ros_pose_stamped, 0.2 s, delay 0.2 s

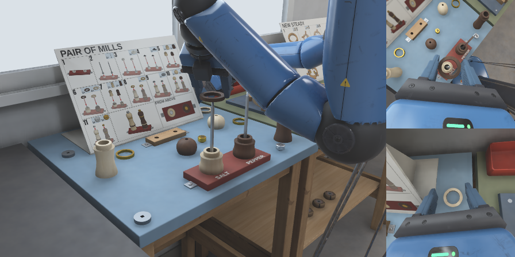R 745 -178 41, 70 12 -71, 17 -99 0, 67. L 397 135 204, 28 -50 -82, -87 -49 0, 53. Base. Camera -141 687 422, 68 -63 -38, -67 -74 0
right_pose: {position: {x: 0.7450, y: -0.1783, z: 0.0409}, orientation: {x: -0.921, y: -0.078, z: -0.381, w: 0.033}}
right_gripper: {position: 0.0674}
left_pose: {position: {x: 0.3966, y: 0.1352, z: 0.2042}, orientation: {x: 0.823, y: -0.480, z: 0.262, w: 0.152}}
left_gripper: {position: 0.0534}
base: {forward: 0.0000, left: 0.0000, turn_left: 0.000}

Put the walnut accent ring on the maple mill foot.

right_pose: {position: {x: 0.7448, y: -0.1783, z: 0.0410}, orientation: {x: -0.921, y: -0.078, z: -0.381, w: 0.033}}
left_pose: {position: {x: 0.3968, y: 0.1338, z: 0.1385}, orientation: {x: 0.823, y: -0.480, z: 0.261, w: 0.153}}
left_gripper: {position: 0.0434}
base: {forward: -0.0001, left: 0.0000, turn_left: 0.000}
